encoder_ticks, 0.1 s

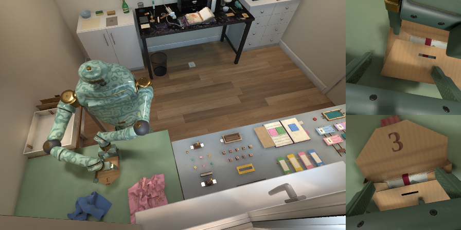R joints 85 28 -85 92 115 -108 -80, 498 -118 31, -11 1 -99, -2 -100 -1, 110. L joints 101 -5 -110 99 93 -92 137, 435 -80 38, 36 1 -93, -2 -100 -2, 110. Torso joints 246. Base. Camera 918 303 1203, -54 8 -84, 20 98 -4
3010,2372,1076,3099,3362,815,1133,110,3202,1990,793,3175,3105,1001,3605,110,246,0,0,2048

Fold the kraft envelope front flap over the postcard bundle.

3031,2374,1076,3096,3382,801,1138,110,3199,1980,786,3160,3112,995,3604,110,246,0,0,2048
